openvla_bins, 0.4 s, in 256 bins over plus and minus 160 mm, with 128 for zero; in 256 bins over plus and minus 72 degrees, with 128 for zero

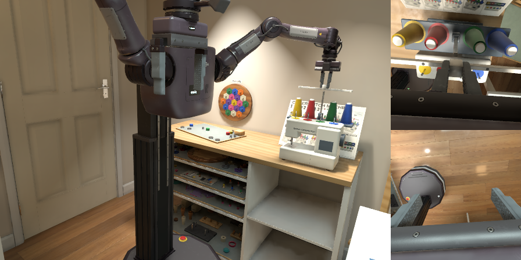R -29 -87 530, -3 97 25, -59 19 -78, 110. L 661 -228 1366, -3 97 25, 80 18 -57, 19. Base. Camera 1251, 3 -97 -25

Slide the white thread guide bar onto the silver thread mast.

128 128 128 128 128 128 255 127 128 128 128 128 128 31 128 128 128
